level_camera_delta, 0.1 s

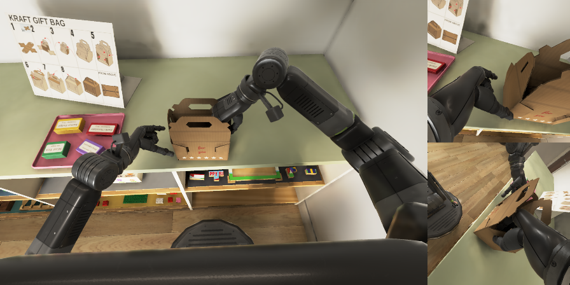R 45 461 325, 12 99 5, -98 12 -15, 0, tips 16 39 124, 21 51 125, 4 49 123, -12 49 122, -28 50 109. L -156 510 322, 73 63 27, 37 -3 -93, 65, tips 18 7 125, 15 -102 125, 6 -44 74, -10 -40 66, -21 -40 59. Base. Head -2 57. Camera 1389, 0 85 53, 100 0 0

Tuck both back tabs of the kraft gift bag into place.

R502512500497501497500t503527487i499487494m500496498r500499500l501500500 L498497518491516502502t498502499i500500500m500500500r500500500l500500499 B500500500
